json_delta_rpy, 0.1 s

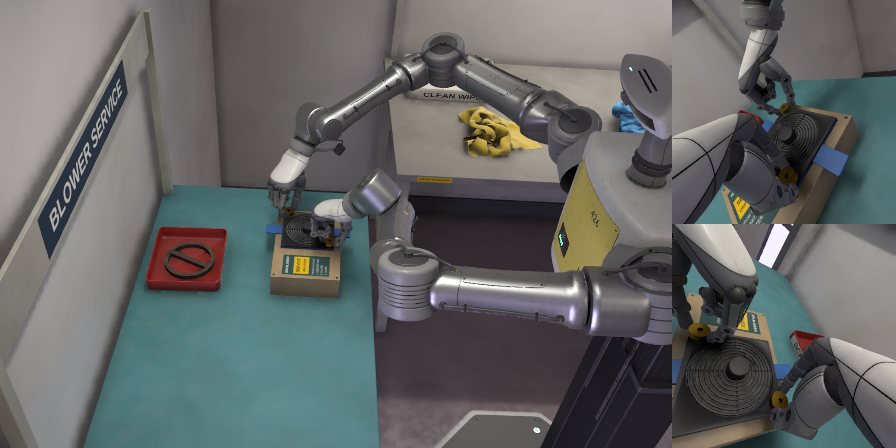R 693 -355 89, -1 -1 -100, 62 79 -1, 10, tips 15 32 134, 17 68 136, 6 47 79, -11 44 70. L 589 -249 88, 0 1 -100, -88 47 0, 10, tips 16 -32 134, 16 -69 135, 7 -47 78, -11 -44 69. Base. Camera 637 936 1162, -4 -76 -65, -100 0 6

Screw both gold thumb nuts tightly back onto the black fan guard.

{"right": {"position": {"x": 0.3, "y": 0.5, "z": -0.5}, "rotation": {"roll": 0.2, "pitch": 0.2, "yaw": -5.3}, "grip": 0.00, "thumb": {"thumb_x": 0.3, "thumb_y": -1.3, "thumb_z": 0.0}, "middle": {"middle_x": 0.0, "middle_y": 0.2, "middle_z": -1.4}, "ring": {"ring_x": 0.0, "ring_y": 0.0, "ring_z": -1.2}}, "left": {"position": {"x": -0.6, "y": 0.3, "z": 0.6}, "rotation": {"roll": 0.1, "pitch": 0.0, "yaw": -5.0}, "grip": 0.00, "middle": {"middle_x": 0.1, "middle_y": -0.1, "middle_z": -1.0}, "ring": {"ring_x": 0.0, "ring_y": -0.1, "ring_z": -1.7}}}
